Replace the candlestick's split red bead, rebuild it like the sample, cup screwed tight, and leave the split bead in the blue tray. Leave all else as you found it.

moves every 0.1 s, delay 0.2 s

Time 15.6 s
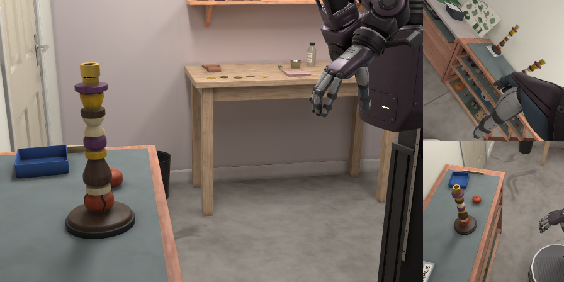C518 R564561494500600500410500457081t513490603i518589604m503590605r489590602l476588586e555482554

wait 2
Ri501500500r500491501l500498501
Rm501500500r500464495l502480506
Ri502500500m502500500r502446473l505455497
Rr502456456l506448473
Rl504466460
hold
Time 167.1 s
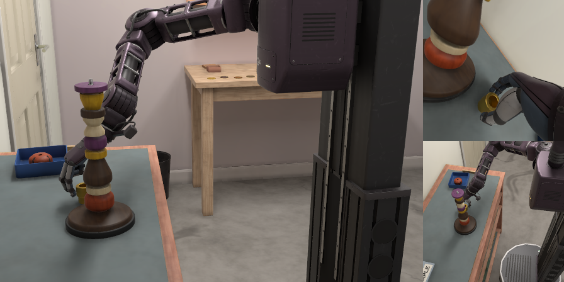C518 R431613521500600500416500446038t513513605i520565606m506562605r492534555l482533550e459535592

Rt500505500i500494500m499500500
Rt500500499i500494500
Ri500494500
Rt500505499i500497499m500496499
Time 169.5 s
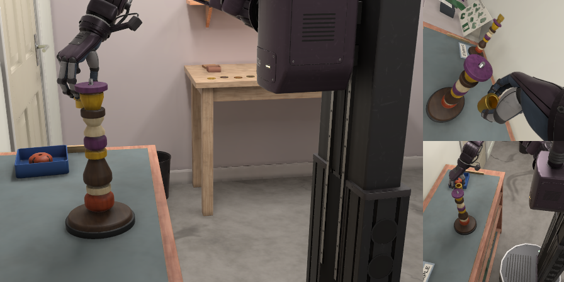C518 R438548508499600500446499416029t513517605i521557606m505558605r491535547l482535543e463493593

R511463479500489500500
R514477473500489500500
R515492471500491500500
R514501474500493500500e496497480
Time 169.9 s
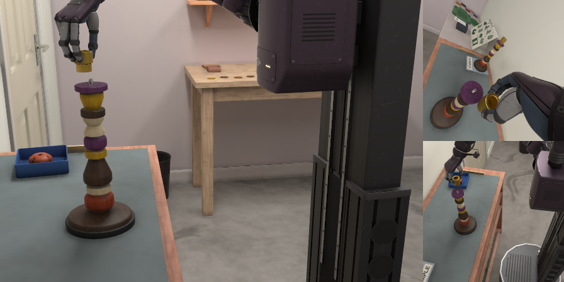C518 R443535499500600500460500408029t513517605i521557606m505558605r491536547l482535543e464488587

R510506483500496500500e497499487
R505507493500498500500e498501494
R502505498
R502503499
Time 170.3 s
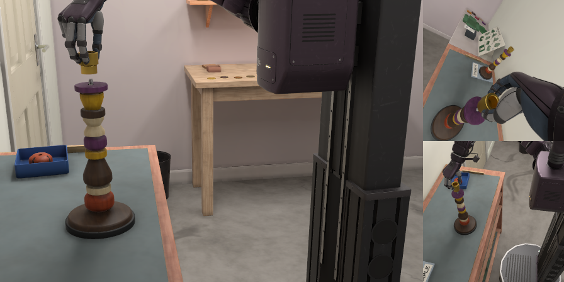C518 R446537493500600501465501406029t513517605i521557606m505559605r491536547l482535543e462487581

hold
hold
hold
hold
hold
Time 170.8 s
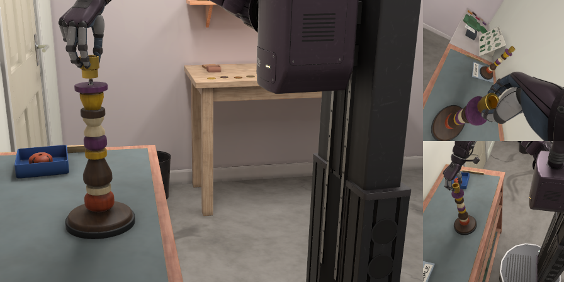C518 R446538493500600501465500406029t513517605i521557606m505558605r491536547l482535543e462488581

R501500501
R502501502
R502503502
R501504500
R501505499
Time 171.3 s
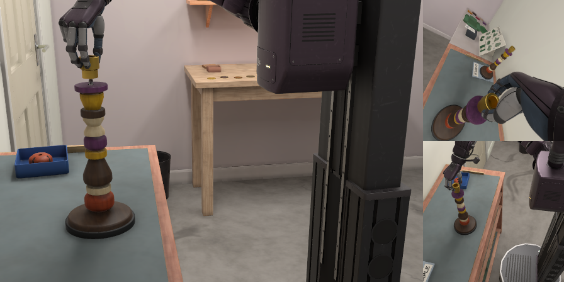C518 R446539494500600501465500406029t513517605i521557606m505558605r491536547l482535543e462488582

R501505499
R502505499
R502499499
hold
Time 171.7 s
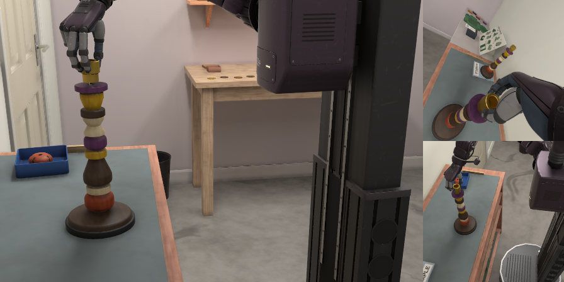C518 R446541494499600500465500406029t513517605i521557605m505558605r491536547l482535543e462489582

hold
hold
hold
hold
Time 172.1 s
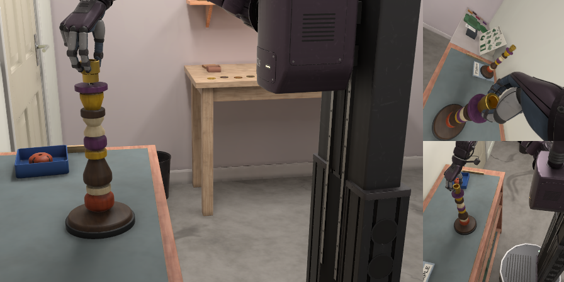C518 R446540494500600501465500406029t513517605i521557606m505558605r491536547l482535543e462489582

R502500499500520500500t502522494i498489497m500489496r500501500
R502500499500541500500t502527492i498486496m500487495
R502500499500553500500
R502500499500556501500
R502500499500559501500t505526492m499486495
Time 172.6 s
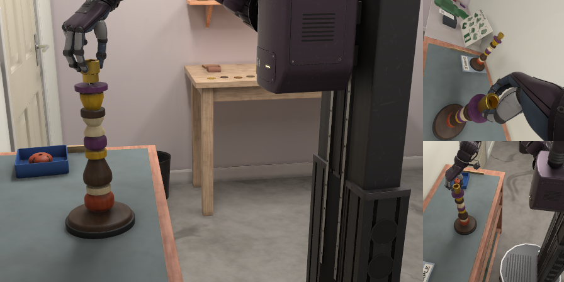C518 R446541494501600500427501432028t511517604i521557605m505559605r491536547l482535543e465480576

R502500499500559501500e520473444
R503500500501559500500e531469437
R503500500501558500500t504523493i497488496m500488495e532477438
R503500499500539500500t501509498i499495498m500495498
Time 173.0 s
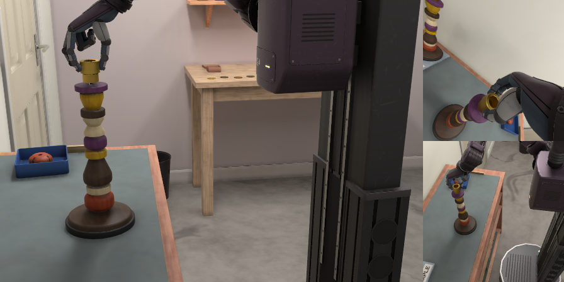C518 R445541495500600500400500508028t512518604i521557606m505559605r491536547l482535543e473469555

Rt499499500i501500500m500501500e511496482
R503500500500501500500t499496500i501502500m500502500
R503500499500494500500t500495500i500503500m500504500
R502500499500477500500t500494500i499507500m500505500r500498502l500499502
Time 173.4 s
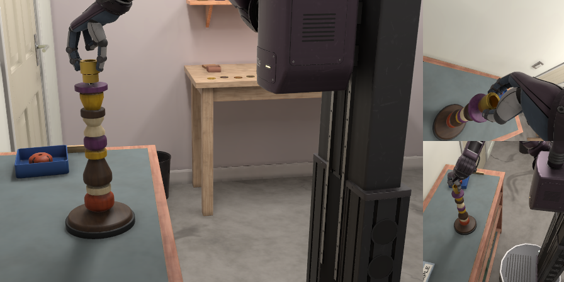C518 R446541495500600500408500540033t512516604i522560606m505562606r491536547l482535543e479466545

R501500499500457500500t501498500i498506499r500499503
R501500500500444500500i499504500m501502500r500498506l501498504e475515556
R501500501500441500500i499500500m501500500r500500504l500499502
R500500501500442500500r500500502l501498503
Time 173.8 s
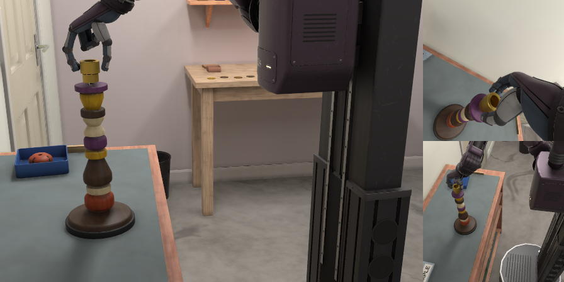C518 R446541494500600500402500480041t512512604i520567605m505566606r491534551l482534546e474468558

R501500499500442500500t500501500m500499500r500500502l501499502
R501500498499446500500l501499502
R500499498499453500500t500504500i500496500m500496500r500499503l500500502
R500499499499467500500t500505500i500495500m500494500
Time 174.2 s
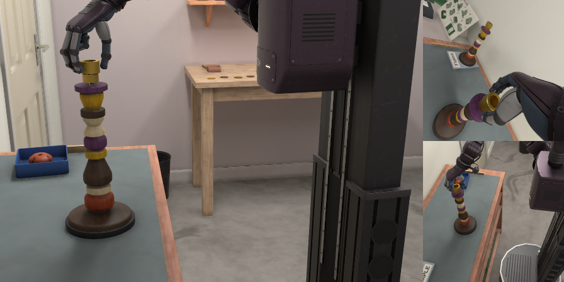C518 R446541494500600500438500422040t512513604i520565605m505565606r492534554l482532548e466479578

R500500499499483500500i500495500
R501500498500496500500t500499500i500494500m500494500
R502500498500503500500i500494500m500494500
R502500499501518500500i500494500m500499500e509481492
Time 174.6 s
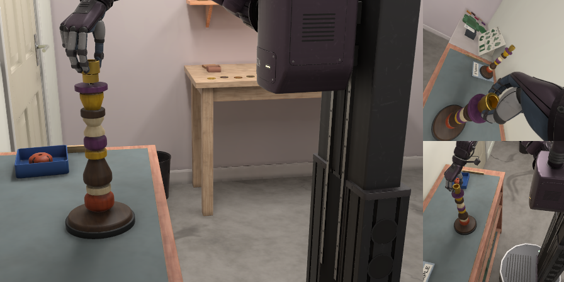C518 R446541494500600499464499407032t513514605i520559606m505559606r492533556l482532550e463486582

R502500500501535500500t500505500i500498500m500498499
R502500500500547500500t501516497i499495498m499493497r500501498l500501499
R502500500500554500500t502525494i498489496m499487495r500500497l501500498
R501500500500557500500t503526492i498486495m499484493
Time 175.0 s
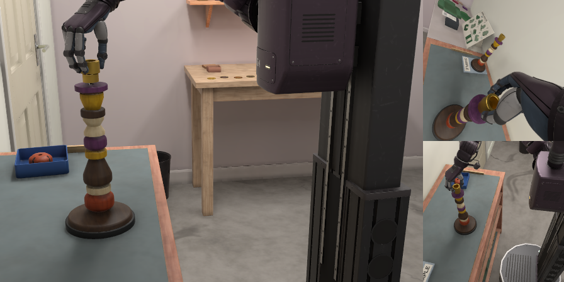C518 R446541494500600500429500429030t512516604i520557606m505560606r492534555l482532550e468476575

R501500501501559500500t502524493r500500498l501501498e516480448
R502499501501558500500r500500498l501500498
R503499501501556500500r500500498e520489446
R503499501501544500500t501514497i499493498m500491497r500500499e519493456
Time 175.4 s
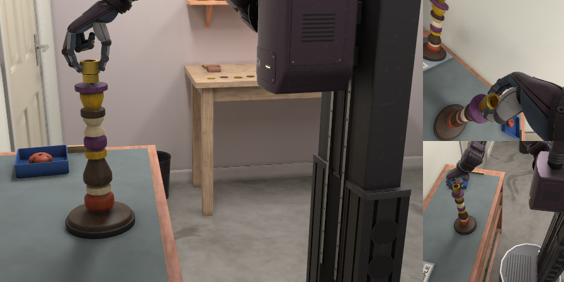C518 R445541494500600499401500513027t513518604i520556605m505559605r492534552l483533547e474469556

R504499500501524501500t500501500i500499500m500499500r500500501l500500501
R504499500500506500500t500498500i500502500m500502500
R503499501500496500500t500496500i500503500m500503500
R503500500500484499500t500495500i499506500m500504500r500500501l500500501
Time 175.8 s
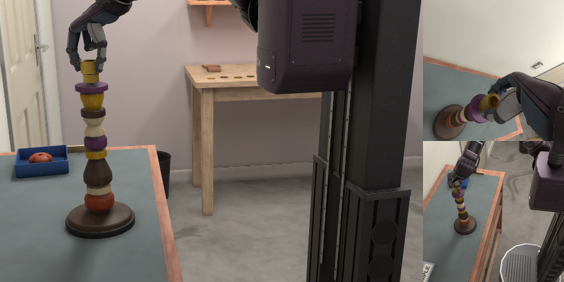C518 R445541494499600500409500542031t513517604i521559606m505562606r492534552l482533547e479467545

R502500500500465499500i499506500m500504499r500500502l500500501
R501500500500449500500t500499500i499505499m500502499l500500501e481508549
R501500500500442500500i500502500l500500502
R500500500500441500500r500500501
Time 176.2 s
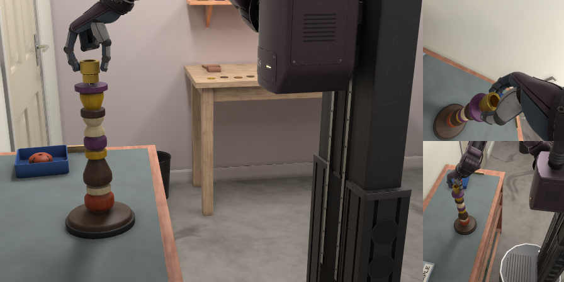C518 R446541494500600500401500488040t513513604i520566605m505566605r492534554l482533548e475467556

R501500499499442500500i500499500
R501499498499444500500t500505500i500495500m500496500r500500501
R501499498499447500500
R500499498499458500500t500505500i500495500m500496500
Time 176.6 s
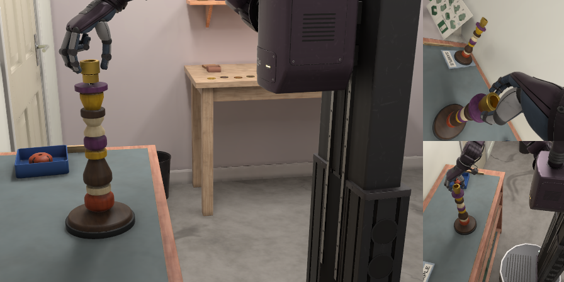C518 R446541494500600500433500426038t513514604i520565605m505565605r492533555l482533550e467477576

R500500499499478500500t499499500i500495500m500496500e493516509
Ri500495500m500496500
Ri500495500m500496500
R502500498500500500500t500505500i499499500m500499500
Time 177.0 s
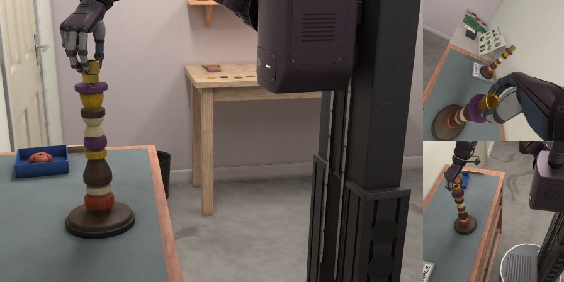C518 R446541494500600499465499406032t513514605i520558605m505559605r492534555l482533550e464485581

R501500500500509500500t501517497i499495499m500496499r500501498l500500499
R501500500501528500500t502527493i498491497m500492497r500500497l501500498
R501500499501543500500t503528491i498488496m500489495
R501500499501553500500t503528491i498485495m500486495r500500498l501500498
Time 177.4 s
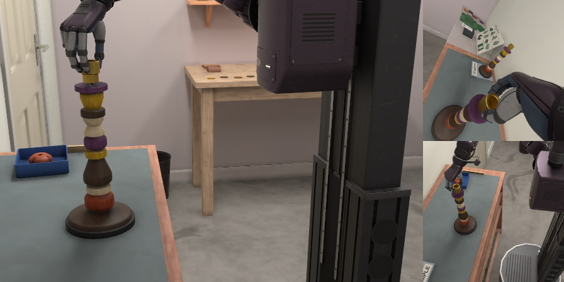C518 R446541495500600500450500413029t513517605i520558606m505559605r492534554l482533549e466481579

R500500499500557500500r500500498l500500498e517472458
R500499500500560500500r500500498
R501499500500560500500m499486495r500500498l500500498
R502500499500558500500t502525493i498487497m499487496r500500498
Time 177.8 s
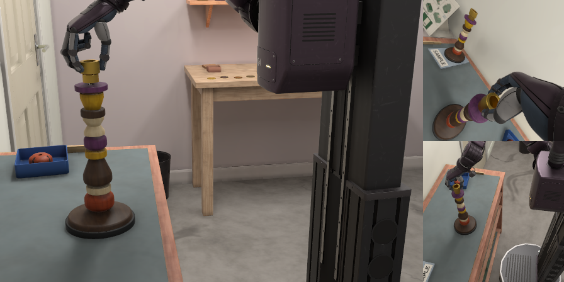C518 R445541495500600500404500474028t514518605i520558605m506559605r492534551l482533547e472469563

R503500500500554500500t501519495i499490498m499491497e517495450
R503499500500533500500t500505499i500497499m500497499r500500501l500500501
R503499499500510500500t500498500i500501500m501501500
R502500500500497500500t501496500i499503500m501503500
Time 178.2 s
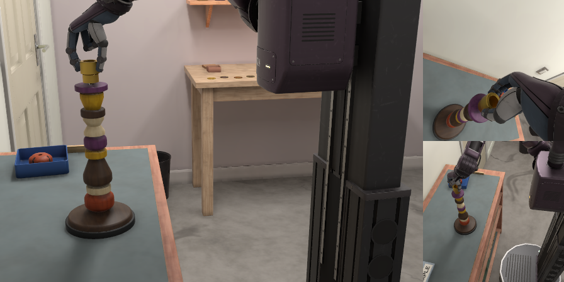C518 R445541494500600500409500541029t513518604i521559606m505560605r492534550l482533545e478467545

R502500500500489500500t501494500i499505500m501504500
R502500499500470500500t500496500i499505500m500505500r500500502l500500501
R501500499500452499500t499498500m500502500e485505544
R501499500500443499500t499500500l500500501
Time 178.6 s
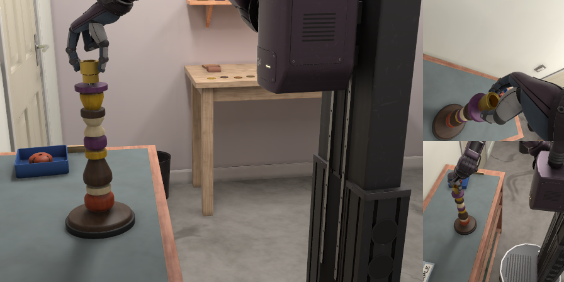C518 R446541494500600500403500524039t514513605i520564606m506565605r492534552l482533547e477467549

R500499501499442500500t499501500r500500502l500500501
R501500500499441500500l500500501
R501500499499443500500l500500501
R501500498499447500500r500500501l501500502
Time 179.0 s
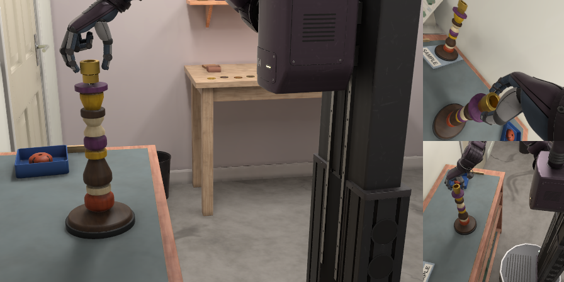C518 R446541495500600501416501446040t513513605i520565606m506565605r492533554l482533548e470473571

R500499498499457500500t500505500i500495500m500495500
R500499498499473500500
R501499498499487500500t500505500i500495500m500495500
R502500498500498500500t500499500i500494500m500495500
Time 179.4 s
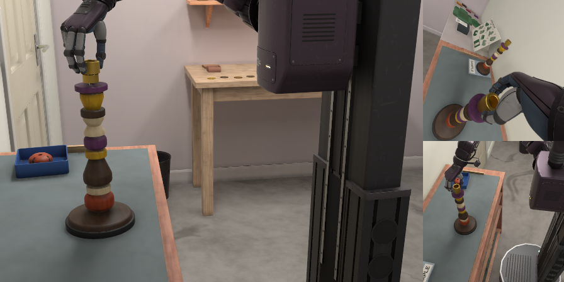C518 R446541495500600500461500408034t513515605i520562606m506562605r492533555l483533550e464485581

R501500499500507500500i500494500m500495500
R501500499501524500500i500496500m500499500
R502500500501539500500t501513498i500496499m499496498l500500499e516467479
R502500500501550500500t502524494i499492497m499491496r500500498l500500498
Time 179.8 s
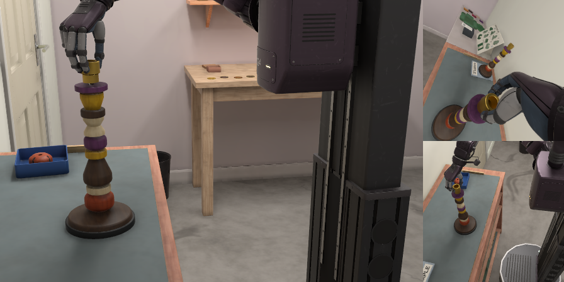C518 R446541494500600500445500416032t513513605i520557606m506559606r492533555l483533550e465482580

R502500500500555500500t503530491i498488496m499487495
R501500500500558501500t503527492i498487496m499486495r500500497l500500498
R501500500500559501500i498485496m500484494l501500498
R501500500500558500500r500500498
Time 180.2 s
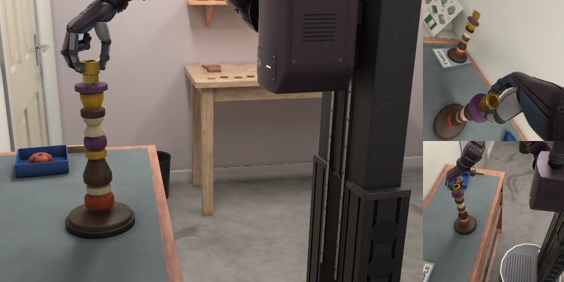C518 R446541494500600500405500468028t513518604i520558605m505560605r492533553l482533548e471471565

R502500500500555500500t502524493i498487496m500486495l500500499e518492448
R503499499500538500500t501511498i499494499m499494499
R503499499t500499500i500501500m499501500r500500501l500500501
R502500500500501500500t500497500i500503500m499502500l500500501
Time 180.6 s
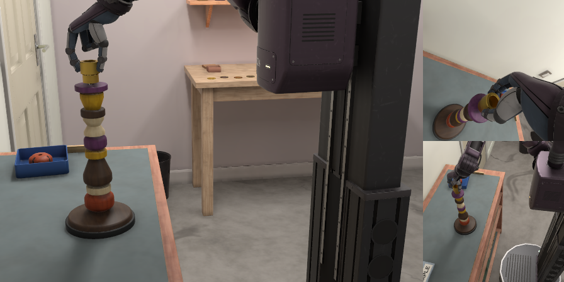C518 R445541494500600500409500542029t512518604i520558606m505560606r492533551l482533546e478467546

R502500500500494500500t501495500i500504500m500504500
R502500499500478500500t500495500i499506500m500505500r500500501l500500501
R501499499500458500500t500498500r500500502l500500501
R501499500500446499500m500501499l500500501e482509552
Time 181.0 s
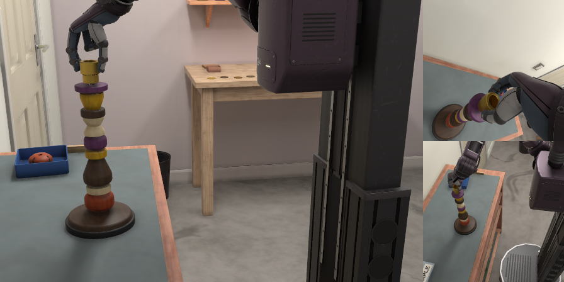C518 R446541494500600500402500522039t513513605i520564606m505565606r492533553l482533547e477467548

R501500501500443499500t500501500i500500499l500500501
R500500500499442500500r499500501l500500502
R501500499499441500500t500503500i500497500m501498500r499501502
R501500498499445500500t500505500i500496500m501495500
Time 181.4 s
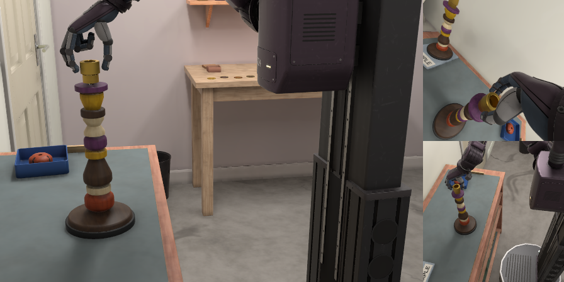C518 R446541495500600501412500453039t513513605i520565605m505565605r492533554l482533549e470473569

R501499498499449500500t500505500i500496500
R500499498499464500500t500505500i500495500m500495500
R500499499499483500500t499500500i500495500m500498500
Rm500501500
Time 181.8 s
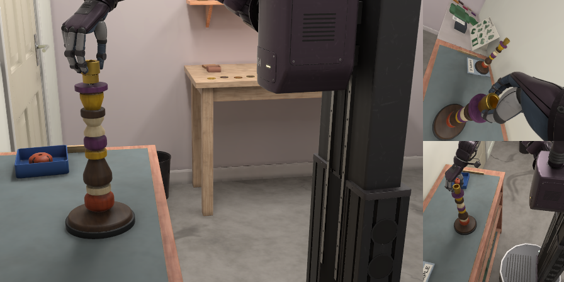C518 R446541495500600500464500407032t514516605i520560605m506560605r491534556l482533550e463485581

R501500498t499504499i500499499m500498499
Rt500516497i499495499m499493498r500500498l500500499
R501500500500514500500t501526493i499491498m499489497l501500498
R500500500501533500500t502529491i499488497m499488496r500500497e514470485
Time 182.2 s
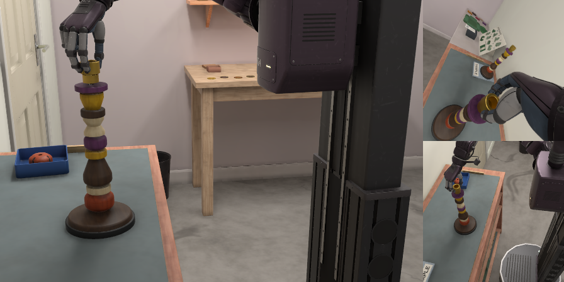C518 R446541494500600500465500406031t514516605i520558605m505559605r491534556l482533550e463486582

R500500499501547500500l501500498
R500500499501554500500i498486496m500486495r500500498l501500498
R500500499500558500500r500500498
R500500499500560500500t502527491r500500498l500500498
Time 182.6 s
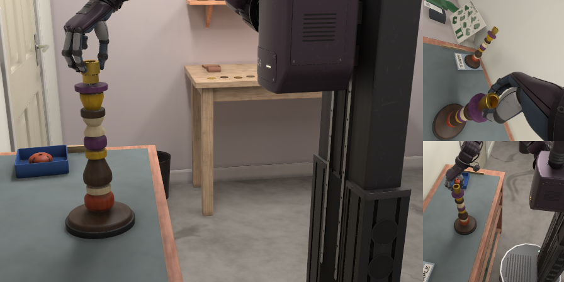C518 R446541495500600500413501450028t514518604i521558605m505559605r492534552l483533547e469474572

R501500499500559500500
R501501500500559500500r500500498l500500498e521488443
R502500500500548500500t501516496i499493498m500492497r500500499l500500499e523489451
R502500499501525501500t500502500i500499500m500499500r500500501l500500501
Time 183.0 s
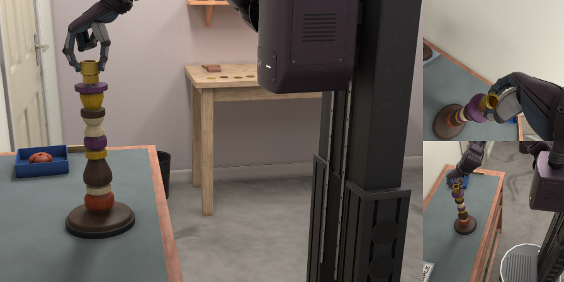C518 R445541495500600500405500530028t514518605i520558605m505559605r492534550l482533545e475468551

R502500499500505500500t500498500i500502500m500502500
R502500500500495500500t501496500i500504500m500503500
R501500500500484500500t501494500i500506500m500505500r500500501l501500501
R501500499500464500500t500496500i499505500m500505500r500500502l500500501
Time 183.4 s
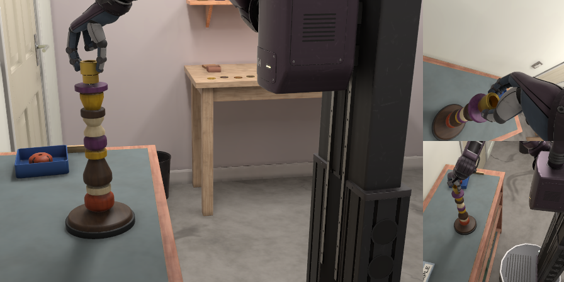C518 R446541495500600500408500540033t513516605i521561605m505562605r492534552l482533546e479467545

R501500499500449499500t499498500i499503500m500502500l500500502e477511552
R501500501499443499500t499501500r500500502l500500502e469526562
R499500501499442499500r500500502
R500500500499442500500l500500501
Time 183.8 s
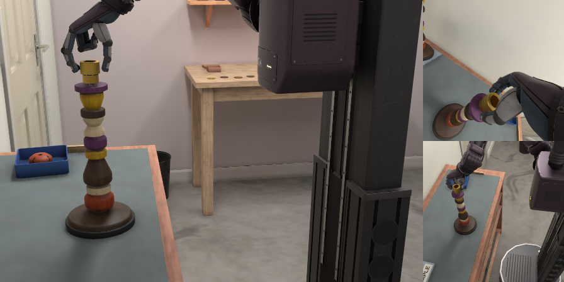C518 R446541495501600500405501468040t513513605i520565605m505566605r492533554l482533548e471471563

R501499498499444500500l500500501
R502499498499449500500l500500501
R500499498499461500500t500505500i500495500m500495500r500500501
R500500499499478500500
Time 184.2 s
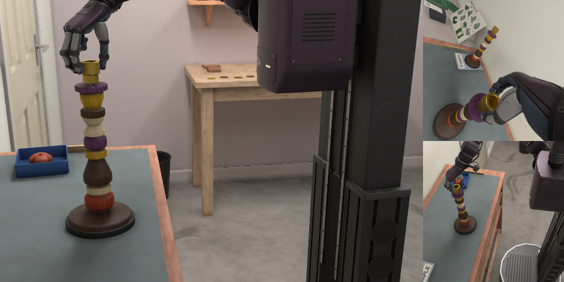C518 R446541495500600500452501412039t513513605i520565605m505565605r492533555l482533549e464483580

R501500499500491500500t500505500i500495500m500495500
R502500498500499500500t499500500i500495500m500495500
R501500498500512500500i500495500m500495500
R501500499500530500500i500495500m500501500e512474488
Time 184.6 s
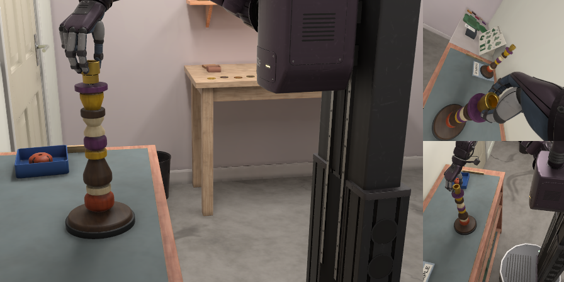C518 R446541495500600500464500407032t513515605i520560605m505560605r492533556l482533550e462487582

R501500500501545500500t501509498i500498499m500498499
R502499500501553500500t502520496i499494498m500493497r500500498l501500499
R502499499500557501500t503526493i498490497m499488496l501500498
R501499499500558501500t503521495m499489496r500500497
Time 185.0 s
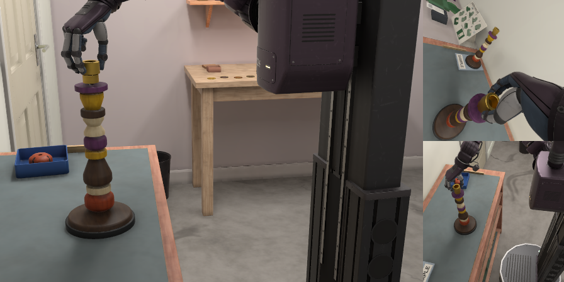C518 R446541495501600500415501448029t512517604i520559605m505560605r492533555l482533549e468476573

R501499499500559501500t503522494i498488497m499488496l501500498e515484446
R501499499501558500500t503525492i498487496m500487495r500500498l500500498e523483443
R502499499500550500500t502519495i499491497m500490496e524487449
R502499499500530501500t501505499i500498499m500497499r500500501l500500501
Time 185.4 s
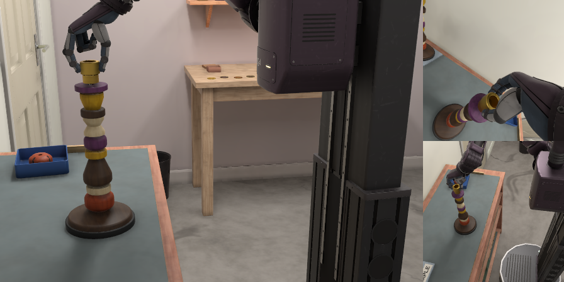C518 R445541495501600500401501517028t513518604i520558605m504559605r492533553l483533547e474469553

R502499499500508500500t500498500i500502500m500501500
R502499500500497500500t501495500i500503500m500503500
R502499500500489500500t501495500i500504500m500504500
R501499499500471500500
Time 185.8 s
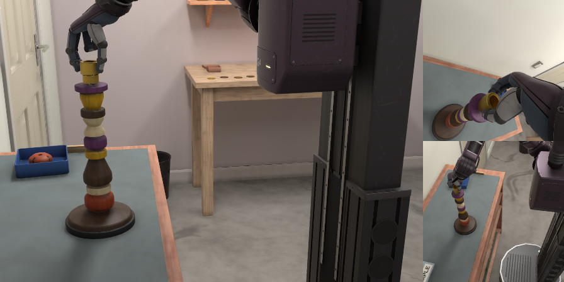C518 R445541495500600500409500540033t512516604i520561605m504561605r492533553l482533548e478468545

R501500499500452499500i500503500
R501500500499443499500t499500500r500500501l500500501e479513556
R501500501499441500500t500501500m501501500
R500500500499442500500r500500501l500500502
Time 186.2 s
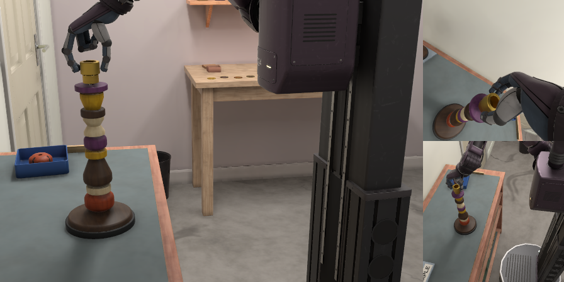C518 R446541494501600501401501484039t513513604i520564605m504564605r492533554l482533548e473469560

R501500499500442500500t500505500i500495500m501495500r500501501
R501500498499446500500t500505500
R501499498499453500500t500505500m500495500
R500499499499472500500t500499500i500496500m500494500
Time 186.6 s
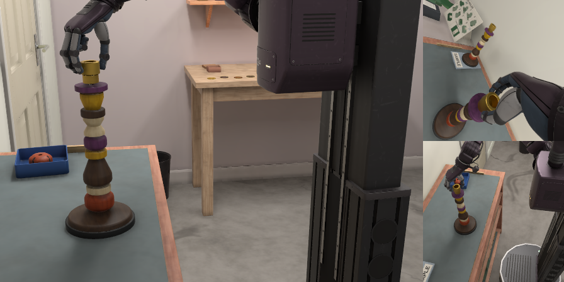C518 R446541494500600501450501413032t513516604i520560605m506561606r492534555l482533550e466480578

R500500499499489500500i500496500m500499500
Rt499502500i499500500m500499499e500500500
Rt500514498i499497499m500495498r500500499l500500499
Rt501525494i499492498m499490496r500500497l500500498
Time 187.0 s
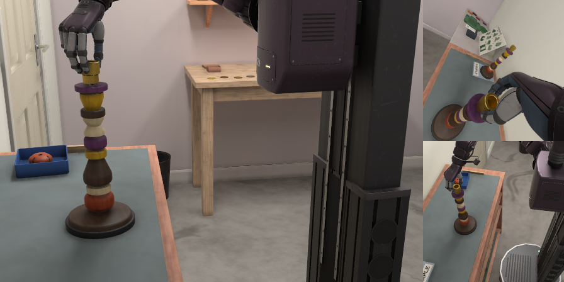C518 R445541494500600500465500406032t513514605i520558605m506559606r492534555l482533550e463486582

R501500499500505500500t502529491i499488497m499487495
R501500498501522500500l501500498
R501500498501539500500i498487496m500486495r500500498l501501498
R501500498500551500500r500500498
